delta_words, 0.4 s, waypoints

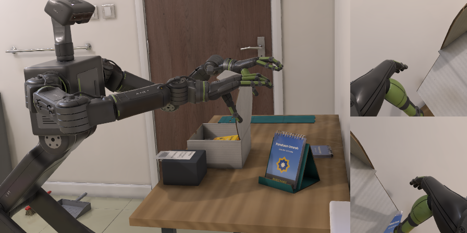R 204 305 1385, 75 66 0, 66 -75 -1, 96, tips 15 -17 120, 21 111 121, 4 112 122, -12 112 118, -28 110 99. L 308 311 1755, 64 68 -37, -58 74 34, 96, tips 16 17 120, 21 -110 123, 4 -112 122, -12 -113 119, -28 -110 98. Base. Camera 539, -2 23 97, 100 7 0

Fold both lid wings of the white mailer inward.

R right 2 down 2 away 18t500500500i500500500m501500500r500500500 L left 4 up 2 near 16 tipaway 0t501501500i500495498m500500500r499499499 B500500500
